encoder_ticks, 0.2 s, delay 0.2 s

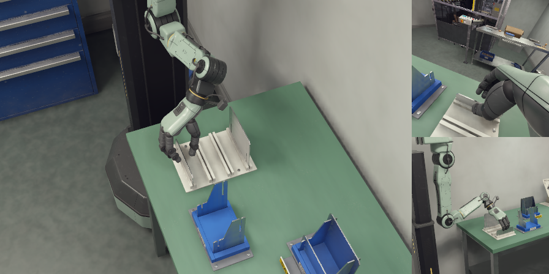R joints -6 -9 121 -39 -94 94, 479 -88 86, 35 1 -93, 0 -100 -1, 26, tips 20 33 149, 27 79 150, 6 79 150, -16 79 146. Torso joints 776. Camera 1342 -367 1442, -54 22 -82, 36 93 1
1977,1940,3427,1608,976,3117,26,20,33,149,27,79,150,6,79,150,-16,79,146,776

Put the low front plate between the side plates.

1974,1929,3374,1606,1024,3161,14,20,40,149,27,74,150,6,72,150,-16,72,146,776
